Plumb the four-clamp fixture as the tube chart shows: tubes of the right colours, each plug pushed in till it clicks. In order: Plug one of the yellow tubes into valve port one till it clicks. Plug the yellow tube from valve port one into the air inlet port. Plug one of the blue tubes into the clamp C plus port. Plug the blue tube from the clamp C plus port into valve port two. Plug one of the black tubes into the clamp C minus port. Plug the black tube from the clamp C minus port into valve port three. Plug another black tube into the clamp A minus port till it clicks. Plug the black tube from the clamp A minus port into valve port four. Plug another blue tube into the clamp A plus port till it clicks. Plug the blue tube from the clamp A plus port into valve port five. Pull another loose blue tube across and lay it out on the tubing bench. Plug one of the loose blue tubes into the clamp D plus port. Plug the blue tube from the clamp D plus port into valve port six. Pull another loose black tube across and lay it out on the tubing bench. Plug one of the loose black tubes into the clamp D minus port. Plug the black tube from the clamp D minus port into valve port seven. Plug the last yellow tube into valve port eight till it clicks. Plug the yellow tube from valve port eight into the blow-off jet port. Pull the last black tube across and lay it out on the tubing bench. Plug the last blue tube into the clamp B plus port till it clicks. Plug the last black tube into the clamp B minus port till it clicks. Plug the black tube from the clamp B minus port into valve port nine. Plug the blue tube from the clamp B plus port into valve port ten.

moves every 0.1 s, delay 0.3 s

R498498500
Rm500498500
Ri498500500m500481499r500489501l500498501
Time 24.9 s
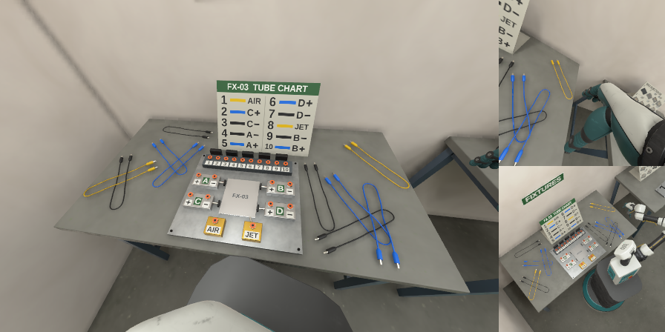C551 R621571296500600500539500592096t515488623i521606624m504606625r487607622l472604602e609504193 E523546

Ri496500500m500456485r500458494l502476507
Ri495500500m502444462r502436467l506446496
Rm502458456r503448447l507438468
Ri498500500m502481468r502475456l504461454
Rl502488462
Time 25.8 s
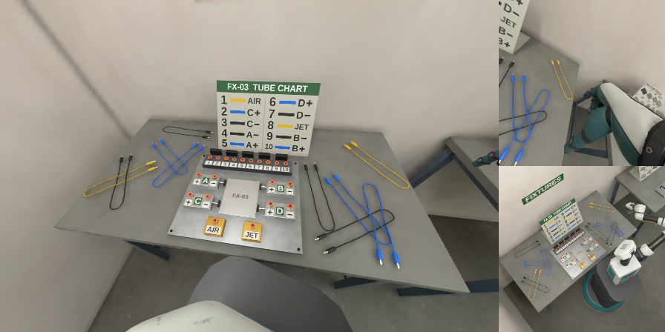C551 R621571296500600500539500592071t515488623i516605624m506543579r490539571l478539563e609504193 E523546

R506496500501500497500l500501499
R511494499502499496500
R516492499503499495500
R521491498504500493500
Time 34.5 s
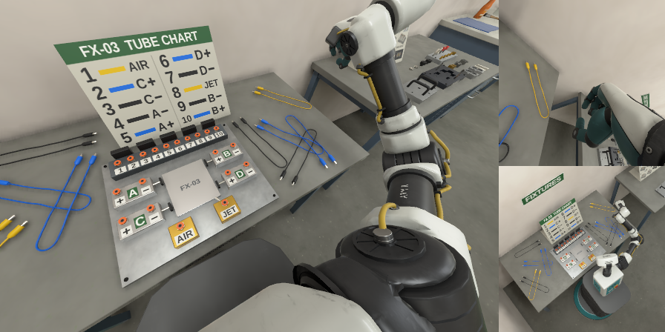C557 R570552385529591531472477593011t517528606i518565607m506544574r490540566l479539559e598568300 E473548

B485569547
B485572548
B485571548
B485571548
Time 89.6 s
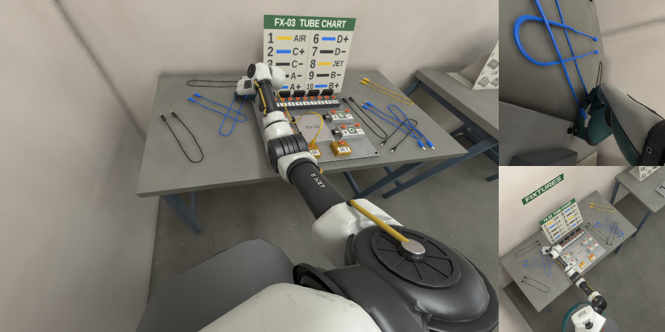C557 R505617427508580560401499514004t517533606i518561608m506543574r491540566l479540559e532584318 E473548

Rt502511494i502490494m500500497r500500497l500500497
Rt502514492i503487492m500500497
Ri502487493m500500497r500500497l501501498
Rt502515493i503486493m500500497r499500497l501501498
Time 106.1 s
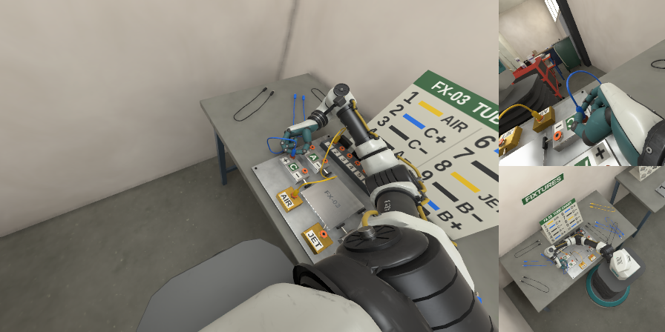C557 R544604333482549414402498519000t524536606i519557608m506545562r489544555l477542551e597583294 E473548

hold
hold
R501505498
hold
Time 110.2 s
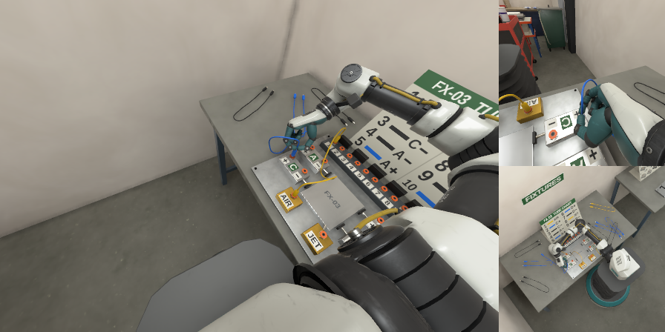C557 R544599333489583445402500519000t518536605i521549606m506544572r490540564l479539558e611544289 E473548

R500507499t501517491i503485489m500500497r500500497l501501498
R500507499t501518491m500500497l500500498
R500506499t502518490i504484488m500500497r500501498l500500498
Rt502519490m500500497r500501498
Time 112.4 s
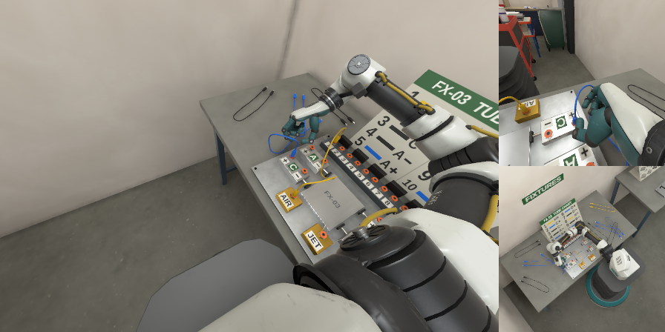C557 R545590339490585449402500519011t517529606i517566608m507544574r490540565l479539559e608558291 E473548

R495486532517501497500
R496492526514500497500
R497496517509500498500
R499498507
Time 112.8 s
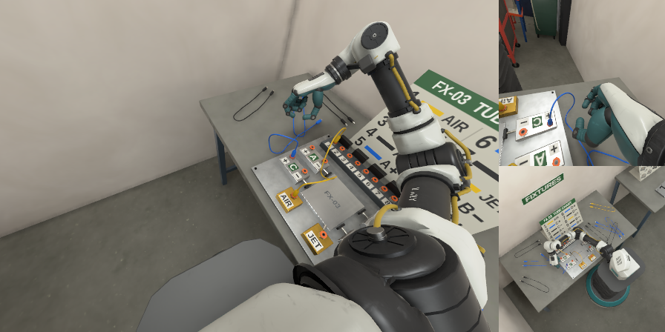C557 R544580352494595470402500520010t517529606i517566608m507544574r490540566l479539559e602565298 E473548

hold
R500498498501500500500
hold
hold
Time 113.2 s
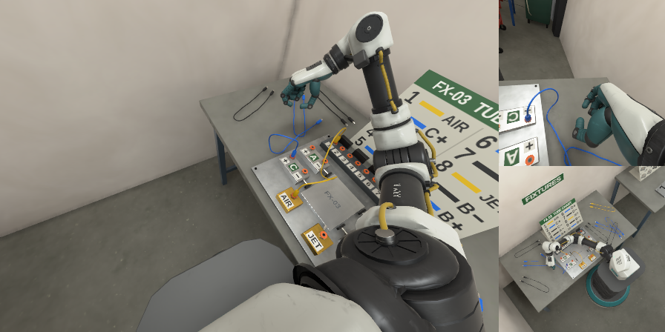C557 R543579361496598482402500521010t517529606i517566608m507544574r490540566l479539559e595571303 E473548

hold
B502502497
B505506493
B509511488
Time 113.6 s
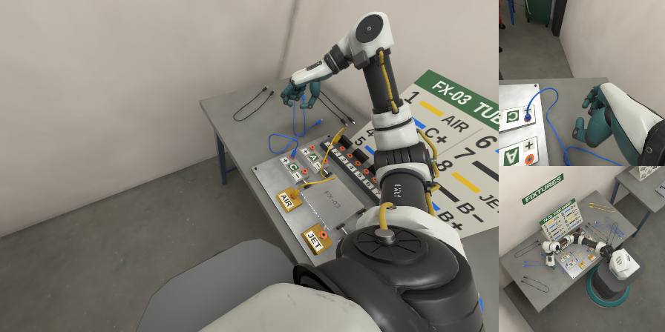C557 R543579361496598483402500521010t517529606i517566608m507544574r490540566l479539559e595570302 E473548

R497498499 B513516483
B516520477
B520524472
B524527468
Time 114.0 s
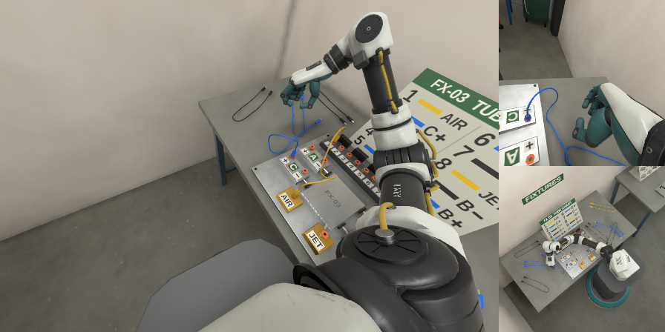C557 R543579361496599483402500521010t517529606i517566608m507544574r490540566l479539559e594571302 E473548

B527531464
B530535459
B533538455
B536541452
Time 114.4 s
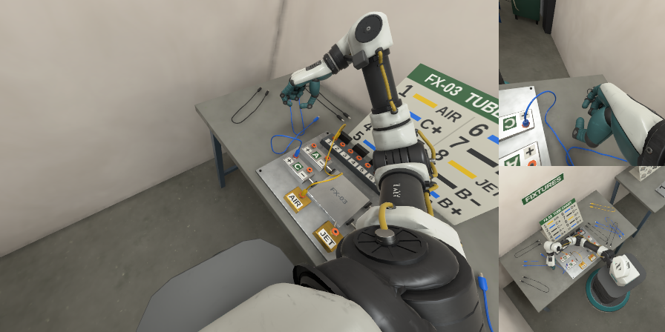C557 R543579361496599483402500521010t517529606i517566608m507544574r490540566l479539559e594571303 E473548

B539545448
B541546446
B544548442
B545550440
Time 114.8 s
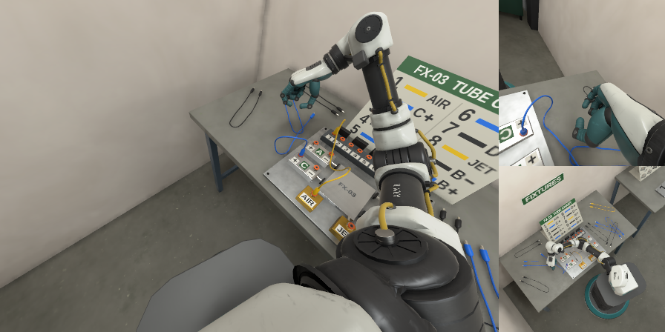C557 R543579361496599483402500521010t517529606i517566608m507544574r490540566l479539559e593571302 E473548

B547552438
B547553438
B548554436
B549554435
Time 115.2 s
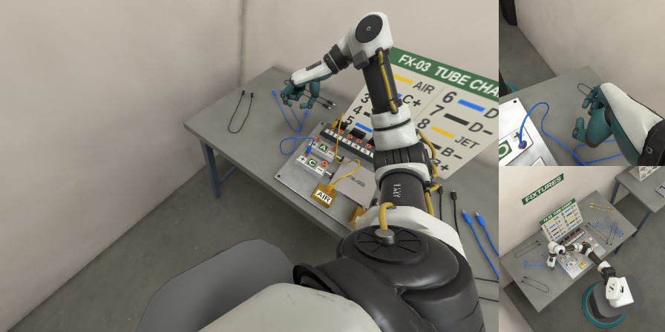C557 R543579361496598483402500521010t517529606i517566608m507544574r490540566l479539559e593571301 E473548

B549554436
B549554436
B549554435
B549554436
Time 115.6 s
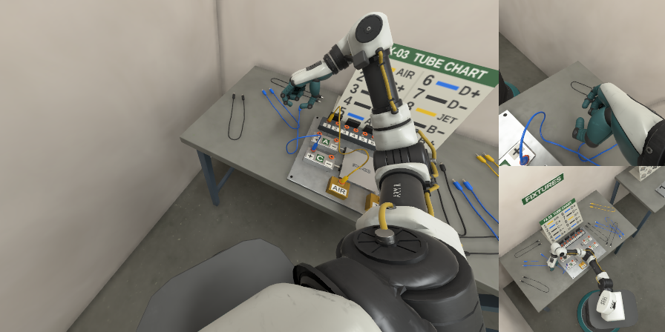C557 R543579361496599483402500521010t517529606i517566608m507544574r490540566l479539559e594570302 E473548

B547553438
B545550440
B544549442
B543547444
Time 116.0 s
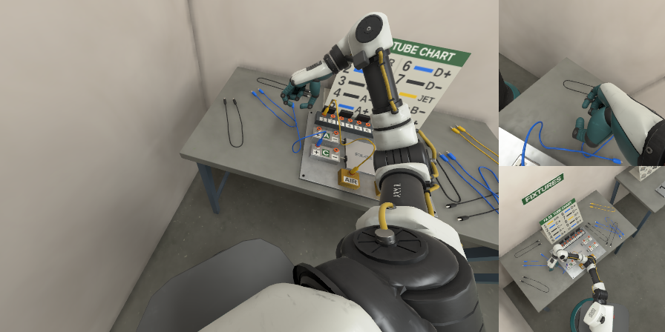C557 R543579361496599483402500521010t517529606i517566608m507544574r490540566l479539559e594570301 E473548

B539544447
B537542450
B534540454
B531535459
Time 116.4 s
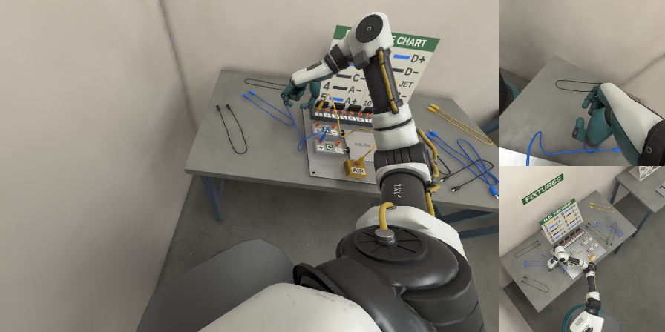C557 R543579361496598483402500521010t517529606i517566608m507544574r490540566l479539559e595570301 E473548

B528532462
B525529466
B521525472
B517521476
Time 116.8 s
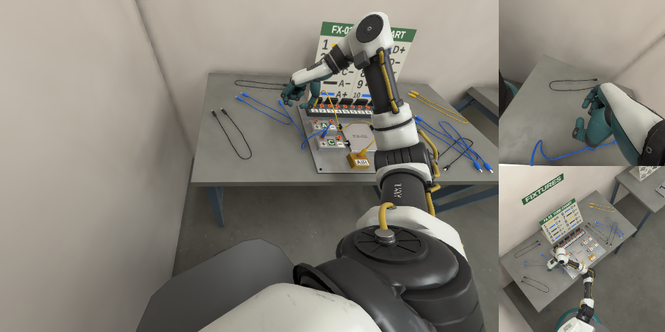C557 R543579361496599483402500521010t517529606i517566608m507544574r490540566l479539559e595570302 E473548

B514516480
B510512486
B506508491
hold
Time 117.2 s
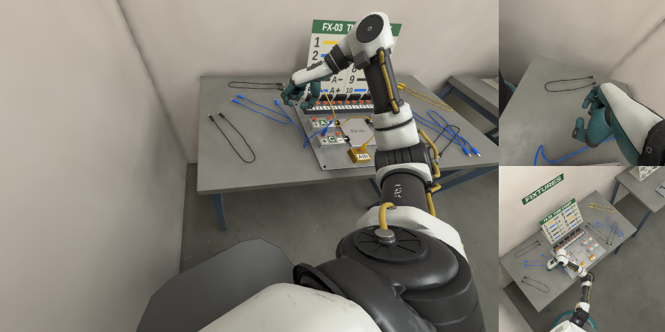C557 R543579361496598483402500521010t517529606i517566608m507544574r490540566l479539559e596570302 E473548

hold
hold
hold
hold
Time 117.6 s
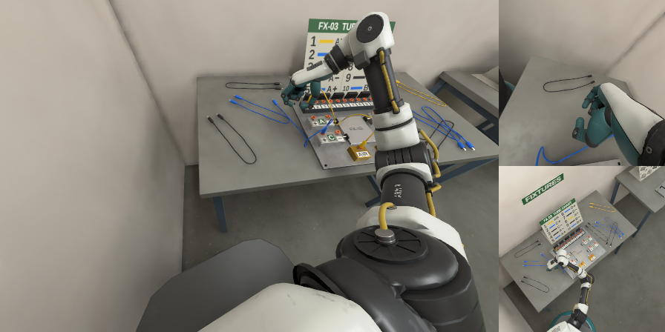C557 R544579361496598483402500521010t517529606i517566608m507544574r490540566l479539559e596570302 E473548

R498498509504500499500
R498497521509501498500
R497498536515501497500
R496498545519501496500
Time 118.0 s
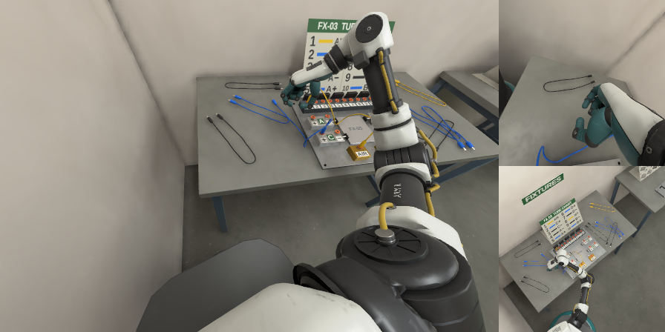C557 R543579361496599484402500521010t517529606i517566608m507544574r490540566l479539559e594571303 E473548

R496498551521501495500
R496498554523501494500
R495498555524501494500
R495498555524501494500
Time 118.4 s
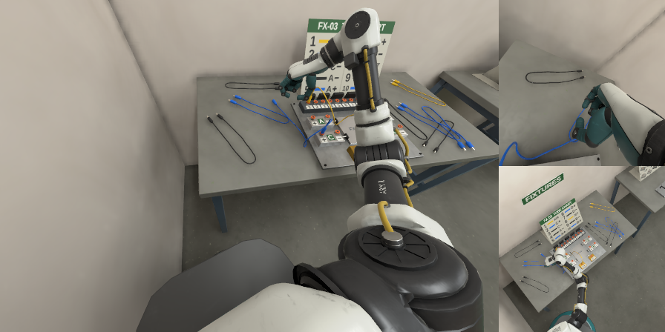C557 R542579378500600505402499522011t517529606i517566608m507544574r490540566l479539559e580576311 E473548

R496499555525501494500
R497502554526502493500
R498509552527502493500
R498515547528502493500
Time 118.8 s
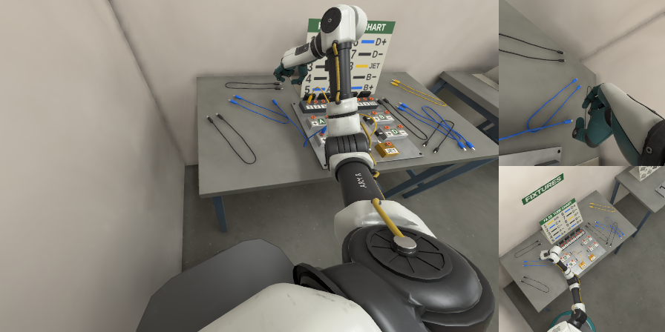C557 R541578402508593535403499523011t517529606i517566608m507544574r490540566l479539559e564577318 E473548

R499521537526501493500
R500524527522501494500
R502523516514501496500
R502520508
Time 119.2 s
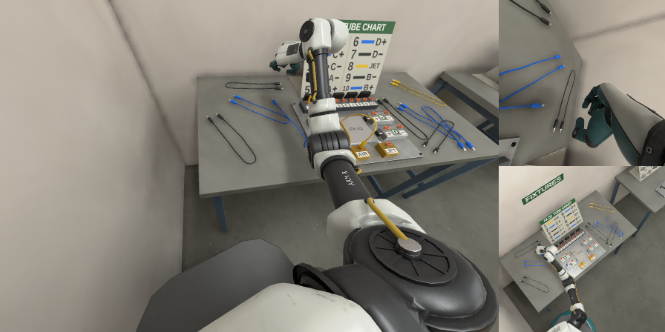C557 R540582424516574565403499525011t517529606i517566608m507544574r490540566l479539559e557582317 E473548

R502512503
R500506500
hold
R500499498
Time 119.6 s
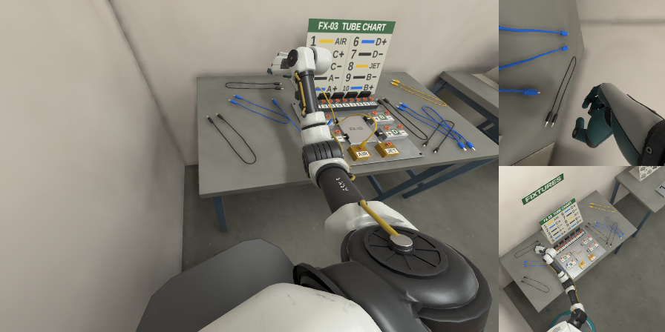C557 R541591431520562576403500526011t517529606i517566608m507544574r490540566l479539559e556586315 E473548

hold
hold
hold
R498507493500497500500
R497516487500493500500
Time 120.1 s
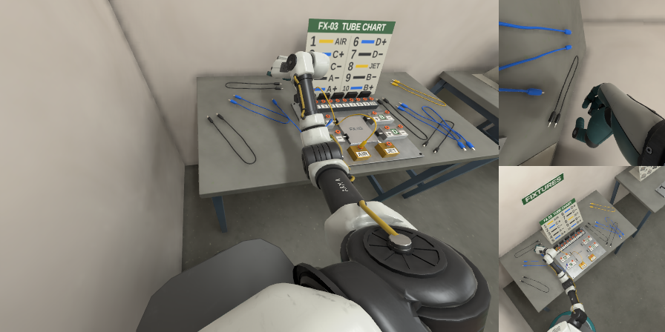C557 R541593431520562576403500526011t517529606i517566608m507544574r490540566l479539559e557587315 E473548

R498521484500491500500
R498520485501490500500
R498521485500490500500
R498521485500490500500
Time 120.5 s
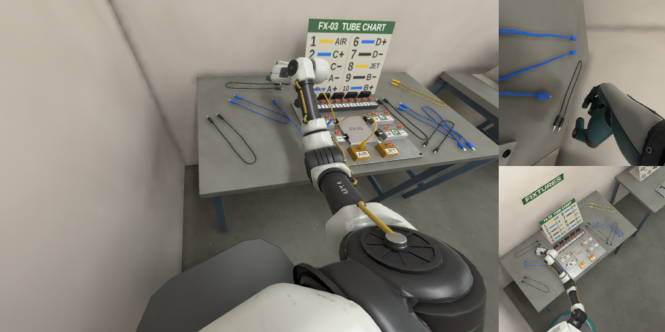C557 R540598427514562577402500518011t517529606i517566608m507544574r490540566l479539559e561590312 E473548

R498521485500491500500
R498520485500491500500
R499515490
R500511495
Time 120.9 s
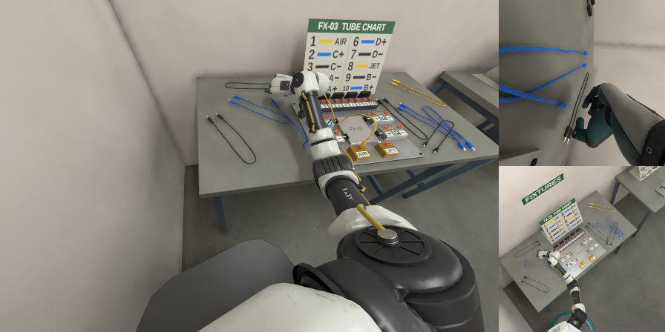C557 R539607422505561579400500506011t517529606i517566608m507544574r490540566l479539559e566592308 E473548

R499508498
R499507499
R500505499
R500505499t500504500i501495500
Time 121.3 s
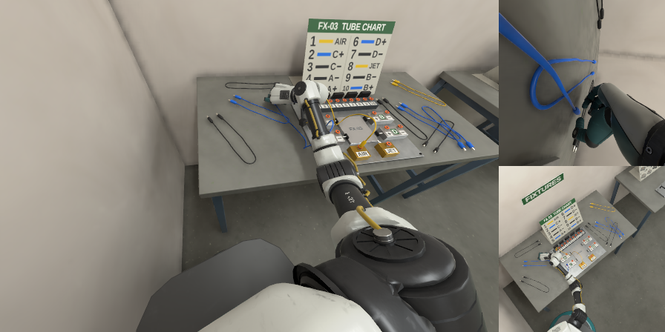C557 R539614419500561579400500500011t517529606i517566608m507544574r490540566l479539559e569595305 E473548

R499503499
R499501498t500504500i501495500
Ri500495500
Ri500495500
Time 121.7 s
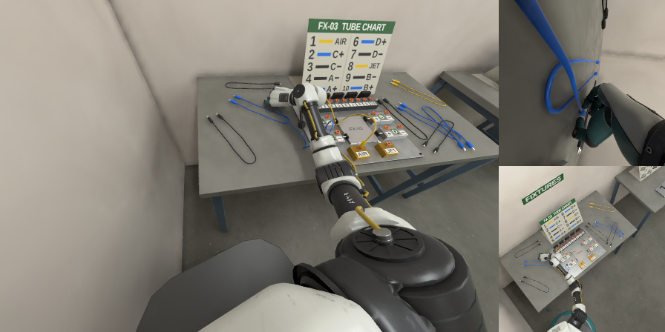C557 R539616420500561579400500500007t517531606i518563608m507544574r490540566l479539559e568595305 E473548

Rt500502500i500495500
Rt501500499i501498499
R501498499t501507496i501493495m500500498r500500498l500500498
R501495499t502512493i503488492m500500497r500500497
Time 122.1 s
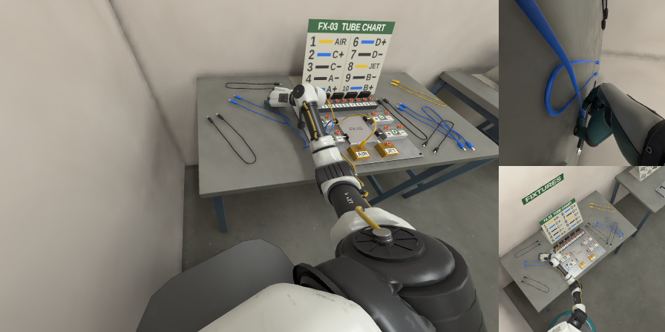C557 R539616420500561579400500500003t517533606i518559608m507544574r490540566l479539559e568595305 E473548

R500490499t502513493i503487492m500500497l501500497
R499484499t501510496i502489495m500500497r500500497
R499481498t500505499i500493497m500500497r500500497l501501497
R500482498t500505498m500500497
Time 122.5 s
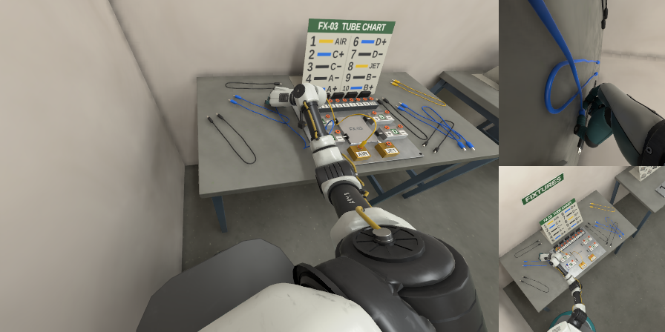C557 R539615419500562579400500500001t518535605i520558607m507544571r490540564l479539557e569595305 E473548

R500487499i500493496m500500497r500500497l500500498
Rm500500497l500500498
Rm500500497r500501497l500500498
hold
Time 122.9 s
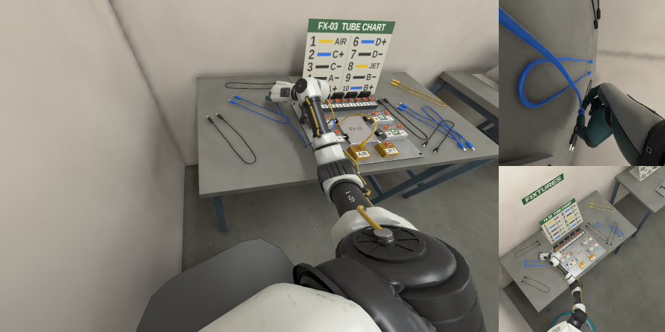C557 R539609420500561579400500500001t518535606i519558608m507544567r490540560l479540554e569593306 E473548

Rm500501498r500501498l500501498
R500491498
R500479498
R502463499m500501499r499501499l500501499
R504448498500501500500
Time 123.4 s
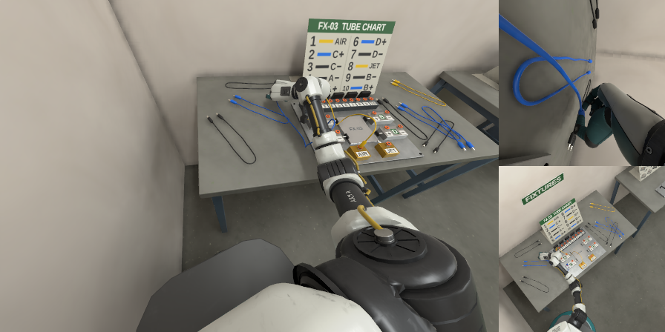C557 R539609420500562579400500500002t518534606i518558608m507544564r490541558l479540552e569593306 E473548

R509439497500506500500
R513436497500513500500
R518444497500520500500
R523457496500526500500
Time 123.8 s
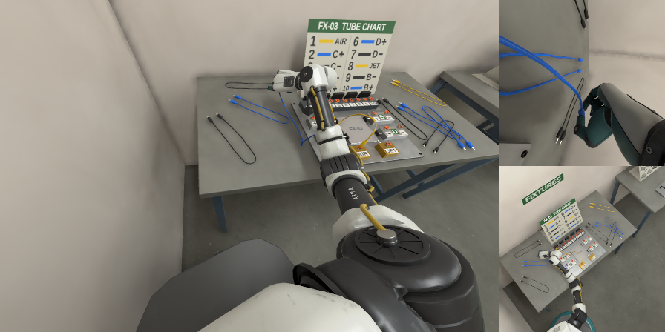C557 R540593419501562579400500501002t518534606i518558608m507545563r490542556l478542551e571588309 E473548

R527474495500530500500t500506497i502492496r500501499
R528487495500532499500t500508496i502491495
R529495495500532499500t500510495i502490493
R529498495501532499500t501511494i502488492
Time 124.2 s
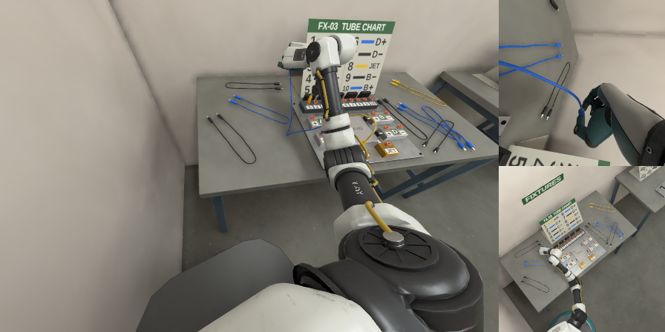C557 R548575419520562576403500526002t518534606i518558608m507546563r490542556l478542551e571585311 E473548

R529499495501532499500t501513493i503487491
R528499496500531499500t501514492i503485490
R526499496497529503500
R522499496494525510500
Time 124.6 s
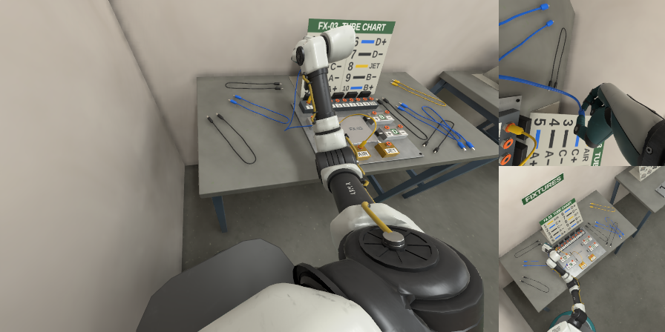C557 R561572416551562560424500565002t518534606i518558608m507546563r490543556l478542550e565588312 E473548

R519499497492521517500
R516500497490518522500
R513501497491516525500t500510495i501489493
R511501497492514527500t501511495i501488493
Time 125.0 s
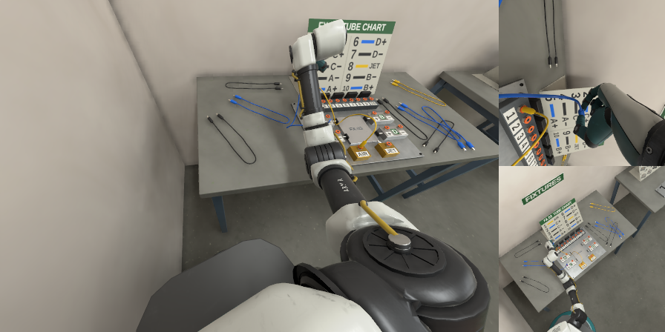C557 R573572414566567533455500589002t518535606i520558608m507546563r490543556l478542550e558585315 E473548

R510502497494513528500t500510495i501489493
R509502497495512528500t501508496i502491494
R508504497496511528500t501507497i502492495m500500499
R508504498498510528500t501506497
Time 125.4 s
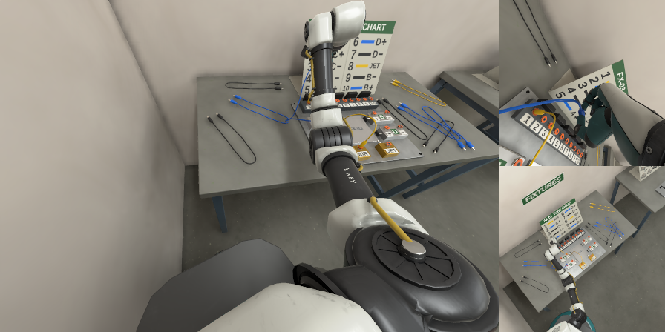C557 R578574413544590510478500597002t518534606i518558608m507546563r490543556l478542550e559575320 E473548

R508505498499510529500t500506497
R507506497500510529500t500508496i501491494
R506508497500510530500t500510495i501490493m500500501
R505509497501509530500t500511494i502488492
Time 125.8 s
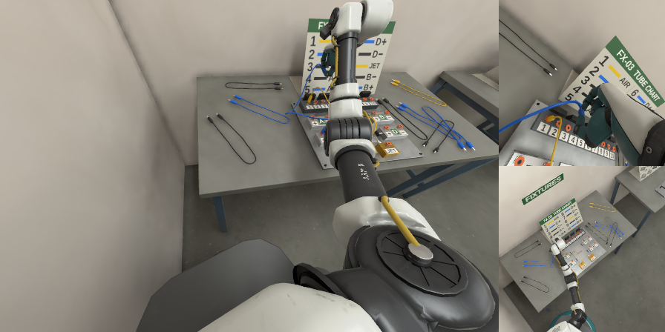C557 R580577412501600500495500600002t518534606i519558608m507546562r490543556l478542550e570568319 E473548

R504510497503509530500t501513493i503487491
R504512497504509529500t501514492i503486490
R503519497504507524500
R502529497503504516500t501516492i503484490
